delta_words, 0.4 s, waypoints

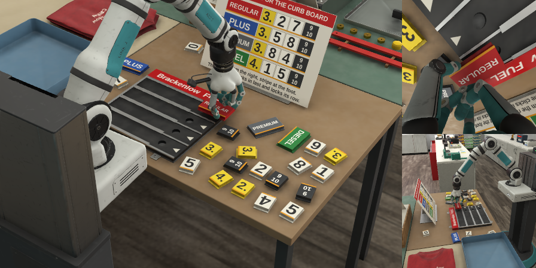R 71 1223 1633, 4 100 4, 58 -5 81, 50, tips 0 -39 149, -20 7 93, 16 25 148, -17 25 149, 13 4 121. Base. Camera 1280, 0 63 78, 100 0 0

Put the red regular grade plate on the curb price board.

R right 2 down 3 tipaway 0 close 15t500511497i500500500m499490497r501490497l502500498 B500500500
